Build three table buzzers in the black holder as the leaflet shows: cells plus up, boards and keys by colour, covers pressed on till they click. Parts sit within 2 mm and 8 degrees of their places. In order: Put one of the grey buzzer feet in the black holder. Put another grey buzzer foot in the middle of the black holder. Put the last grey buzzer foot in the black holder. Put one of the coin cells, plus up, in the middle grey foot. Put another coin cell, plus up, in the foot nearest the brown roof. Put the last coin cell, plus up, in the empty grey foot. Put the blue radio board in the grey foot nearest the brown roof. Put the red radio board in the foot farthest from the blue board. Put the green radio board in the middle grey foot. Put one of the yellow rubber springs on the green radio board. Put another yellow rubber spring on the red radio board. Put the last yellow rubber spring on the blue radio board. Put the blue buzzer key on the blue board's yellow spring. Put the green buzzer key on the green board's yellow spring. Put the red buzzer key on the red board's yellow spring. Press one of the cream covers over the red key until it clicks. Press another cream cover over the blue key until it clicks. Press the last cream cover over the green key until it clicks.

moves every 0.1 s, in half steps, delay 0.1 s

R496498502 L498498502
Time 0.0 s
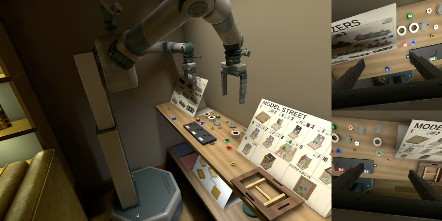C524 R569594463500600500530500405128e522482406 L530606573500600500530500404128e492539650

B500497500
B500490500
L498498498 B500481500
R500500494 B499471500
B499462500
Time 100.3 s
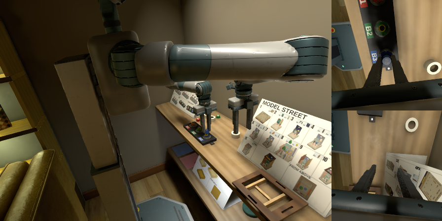C524 R574628442500600500595500530061e575530362 L538650486500600500593500536026e495587559

L498518500500502500500
L498520500
L498516498
L496512500
L498506500
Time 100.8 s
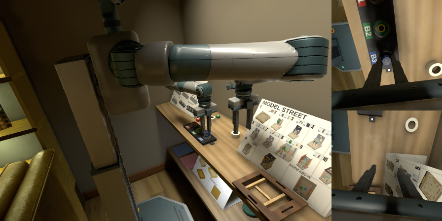C524 R574628442500600500595500530061e575530362 L538653486500600500593500536026e495588559

hold
hold
hold
R498498500 L498498500500500500515
hold
hold
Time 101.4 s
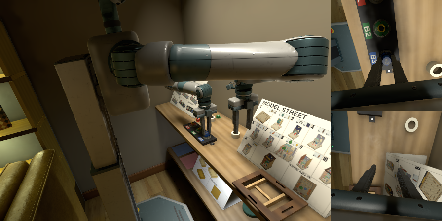C524 R574628442500600500595500530061e575530362 L538654486500600500594500535027e494588558

hold
L498488500
L498470500
R490504503 L497454514500506500500
R479514509500502500500 L493446543502516500500
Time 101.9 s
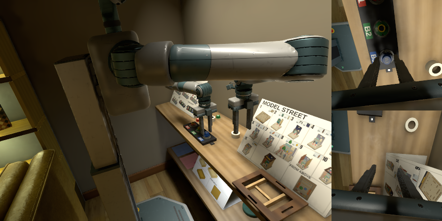C524 R574628442500600500595500530061e575530362 L538652486500600500594500535041e495587559

R457534525500506500500 L493456581504536500500
R435556546500510500500e505542556 L497474616504558502500
R428572567500514500500 L513490643506578502500
R435576582500516500500 L538500656506588502500
R462568593500516500500 L568502658508594500500
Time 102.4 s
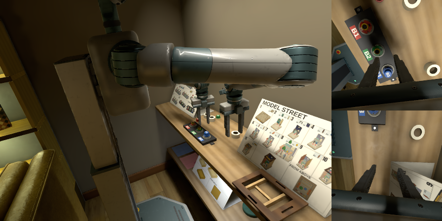C524 R564637449500600500597500524061e575536370 L538646505500600503600500503041e491577571

R494552599500516500500 L589502651508596500500
R532536604500516500500 L607500644508596498500
R567522608502518498500 L617502637508596496500
R585520607502518498500e486524603 L618508631508596494500
R592528603502516498500e480528603 L612522621507594492500
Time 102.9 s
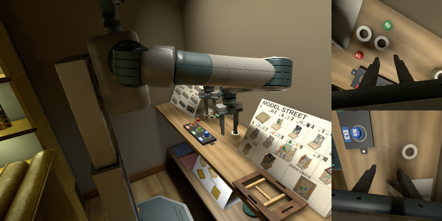C524 R568646470500600499599501513061e574546390 L557647534504600506581500441041e489563581

R579538585502514498500e478532594 L594534598506584492500
R554546557502512498500 L564544568504566494500
R532540530502508498500 L538538538504544496500
R515524511 L517522515
L506510502502512498500
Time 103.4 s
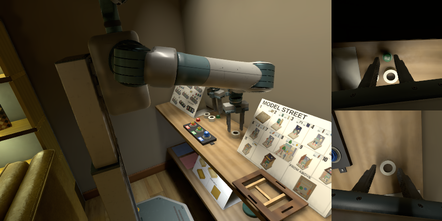C524 R580654484499600499600501504061e570552406 L573654551510599505545500411041e491560581

L500502498
hold
hold
hold
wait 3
R500498496 L500496496
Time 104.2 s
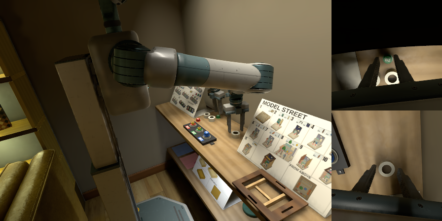C524 R581655484500600500600500504061e570553407 L573655551511599505542500409041e492561580

R500498494 L500496494
hold
hold
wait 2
R498510498 L498512498
R498522498 L498526498502500498500
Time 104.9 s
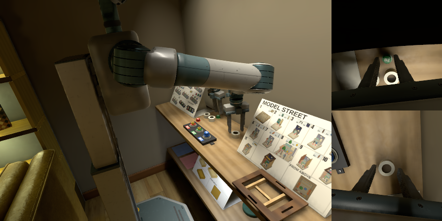C524 R581655484500600500600500504061e570553406 L573655551511599505542500409041e492561580

R498532498 L498536498
R498532498 L498536498
R498524498 L498528498
R498514498 L498518498
hold
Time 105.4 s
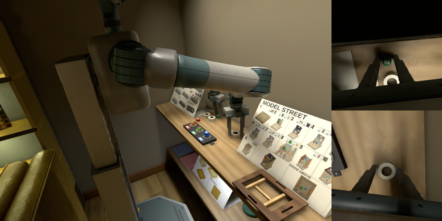C524 R581661484500600500600500504061e569557407 L573661551511599505542500409041e492564579

R498502498
hold
R498500498500500500476 L498498498500500500474
hold
hold
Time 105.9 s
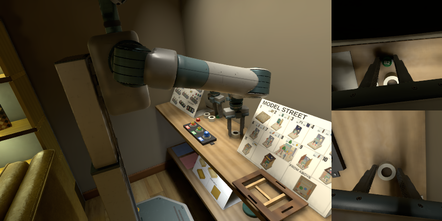C524 R581662484500600500600500504048e568557408 L573662551512599506542500409026e492564578

R498498496
hold
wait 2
L498478496
L494456492
L481432479500496500500
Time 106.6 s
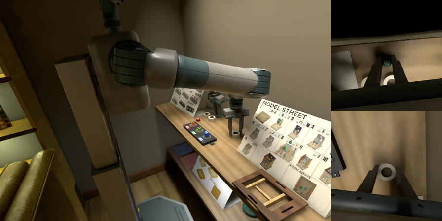C524 R581662484500600500600500504048e568557407 L573661550512599505542500409026e492564578

L464420460500492500500
L436422432500488502500
L412432407500486502500
L395450388500484502500
L384464377498484502500
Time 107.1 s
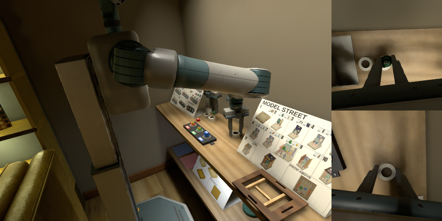C524 R581662484500600500600500504048e568557407 L563647540512599506547500412026e489559583

L378480373498484502500
L376490371498484502500
L378504375500486502500
L391514384500486502500
L419526413
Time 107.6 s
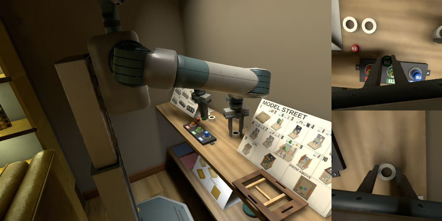C524 R581662484500600500600500504048e568557407 L540645515510599507557500418026e487564582

L449532445
L474526474
hold
hold
hold
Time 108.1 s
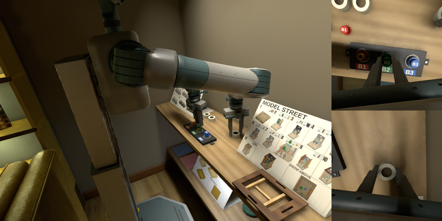C524 R581662484500600500600500504048e568557408 L531649506509599507559500419026e488572577

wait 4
L500500500
hold
hold
L498498498
hold
hold
L498498498500498498500
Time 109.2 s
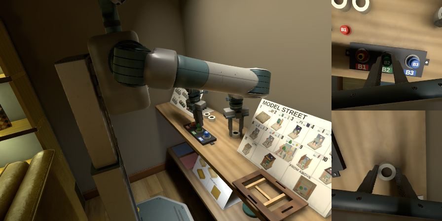C524 R581662484500600500600500504048e568557408 L531650506509599507559500419026e488572577

L498500498502496498500
L496504496
L498510496
L498516498
L498518498
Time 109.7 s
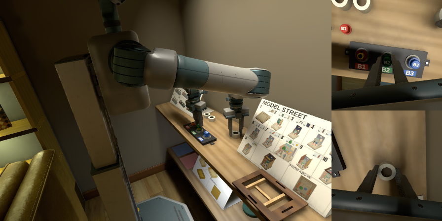C524 R581662484500600500600500504048e568557408 L531651506510599508561500420026e488573576

L498516498
L498512498
hold
hold
hold
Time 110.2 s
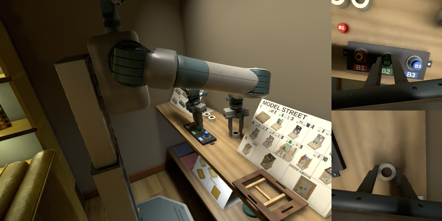C524 R581662484500600500600500504048e568557408 L531654506510599508561500420026e487574576

L500498498
hold
hold
L500498498500500500515
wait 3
L498490498
L498474498
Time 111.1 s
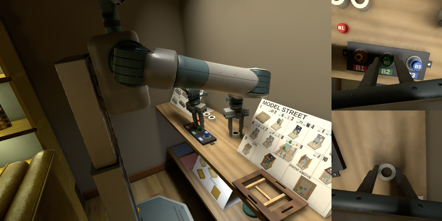C524 R581662484500600500600500504048e568557408 L531654506510599508561500420041e487574576

L498458508
L500448528498496500500
L504452562496494504500
L506466602494490506500
L512482632494486508500
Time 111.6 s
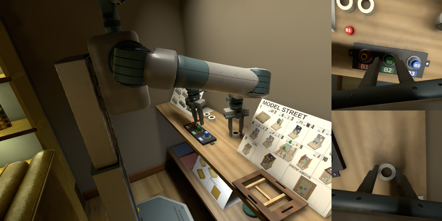C524 R581662484500600500600500504048e568557408 L531647510510599507562500421041e486570580

L511498650493484508500
L513514647493484508500
L511534640493484508500
L509546612492486506500
L505550574494488506500
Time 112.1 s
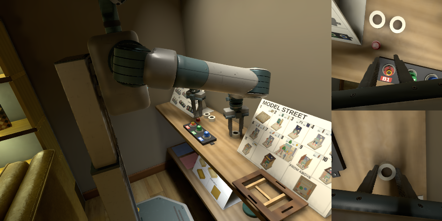C524 R580662484500600500600500504048e568557407 L534648538503600503569500428041e471560592

L502540538496490504500
L499524516
L498510504
hold
hold
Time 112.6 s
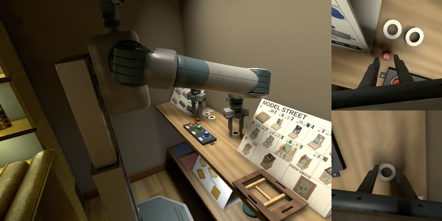C524 R581662484500600500600500504048e568557407 L535655548500600500574500432041e468561593

hold
L500512498
L500526498500502498500
L500536498
L498538498
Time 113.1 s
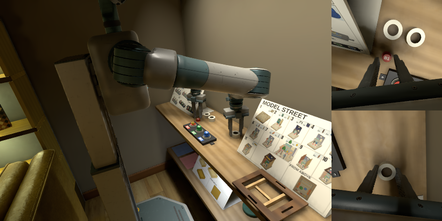C524 R581662484500600500600500504048e568557407 L535658548500600500573500432041e468562592

L498528498
L500518498
hold
hold
hold
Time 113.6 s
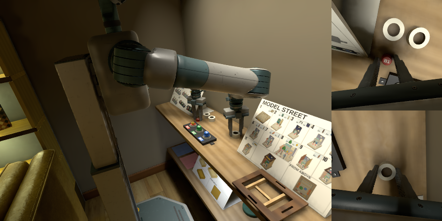C524 R581662484500600500600500504048e568557407 L535663548500600500573500432041e468564591

L498498496502500500474
hold
hold
hold
hold
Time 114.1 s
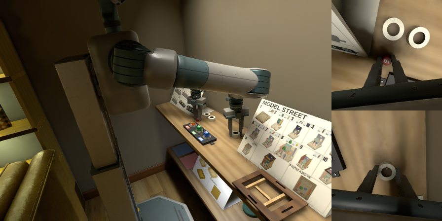C524 R581662484500600500600500504048e568557407 L535663548500600501573500432026e468564591

hold
L498480498
L498460496
L491428485
L482408467500502500500
L468410438500504500500
L453428415
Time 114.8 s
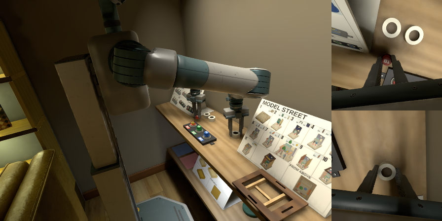C524 R581662484500600500600500504048e568557407 L534654546501600501573500432026e467561593

L444460397498504502500
L444490395498504502500
L455516419e525528478
L473528448
L486526475
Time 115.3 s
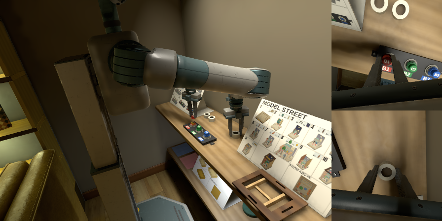C524 R581662484500600500600500504048e568557407 L524647528501600500571500430026e470562591

hold
hold
hold
hold
L498498496502502500500
L498500496
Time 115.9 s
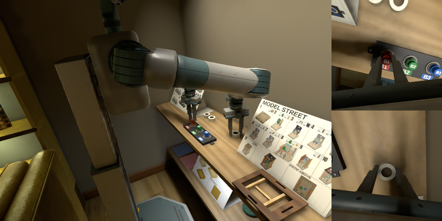C524 R581662484500600500600500504048e568557408 L523650525500600500571500430026e471564590

L498504496
L498510498
L498516498
L500518498
L500516498
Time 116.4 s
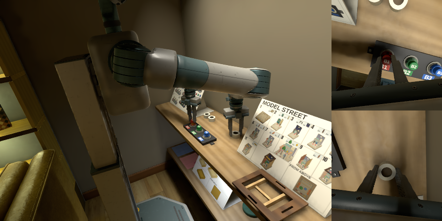C524 R581662484500600500600500504048e568557407 L523652525500600500570500429026e471565589

L500512498
hold
hold
hold
hold
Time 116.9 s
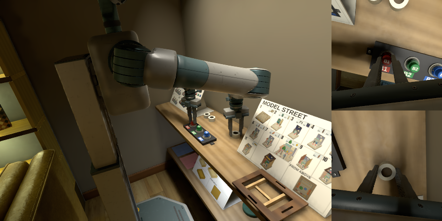C524 R581662484500600500600500504048e568557407 L523654525500600500570500429026e471566589

L498498498502500500515
hold
hold
hold
L500490498
L500474498498500500500
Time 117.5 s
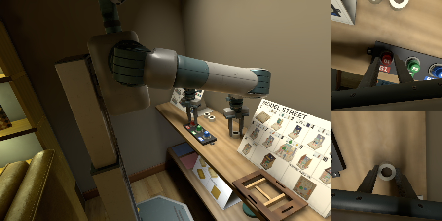C524 R581662484500600500600500504048e568557407 L523654525500600501570501429041e471567589

L508460502498498500520
L523448509498492500500
L551452523500484500500
L587464539500474500500
L617480551500466500500
